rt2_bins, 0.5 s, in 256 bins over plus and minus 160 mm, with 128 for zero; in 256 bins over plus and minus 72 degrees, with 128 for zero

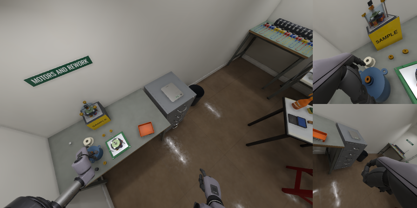R 231 -250 246, 0 0 -100, 100 0 0, 0, tips 32 78 94, 26 110 121, 5 41 64, -11 37 59, -27 36 54. L 159 512 122, 2 -1 -100, -35 -94 0, 72, tips 16 12 123, 26 -105 124, 5 -44 76, -11 -40 66, -27 -38 59. Base. Camera 223 21 1019, 47 15 -87, 31 -95 0

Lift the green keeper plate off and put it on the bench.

0 128 128 128 128 128 128 255 128 128 128 128 128 128 128 128 128 128 128 128 128 128 128 144 114 128 128 128 116 109 127 117 129 127 135 129 128 128 128 128 128 128 128 128 128 128 128 128
